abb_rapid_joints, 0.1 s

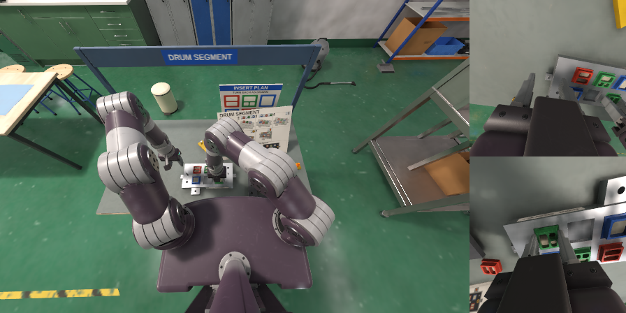R joints -45 57 24 88 0 11 -135, 329 83 46, 0 0 -100, 0 100 0, 40. L joints 20 41 31 95 0 13 -20, 402 316 107, 0 0 -100, 0 -100 0, 50. Torso joints 889. Base. Camera 9 1 887, 48 -1 -88, -2 -100 0
T_ROB_R: MoveAbsJ [-45.3,57.3,23.6,88.3,0.1,11.0,-134.9], vmax, fine, tool0;
T_ROB_R: g_MoveTo 39.6;
T_ROB_L: MoveAbsJ [20.3,41.3,30.8,94.5,-0.5,13.3,-19.8], vmax, fine, tool0;
T_ROB_L: g_MoveTo 50.1;
Set_torso [889.3];
Set_base [0.0,0.0,0.0];

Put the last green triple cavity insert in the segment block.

T_ROB_R: MoveAbsJ [-45.3,57.3,23.6,88.3,0.1,11.1,-134.8], vmax, fine, tool0;
T_ROB_R: g_MoveTo 29.6;
T_ROB_L: MoveAbsJ [20.7,41.3,30.8,94.5,-0.5,13.4,-20.2], vmax, fine, tool0;
Set_base [-0.1,-0.1,0.0];
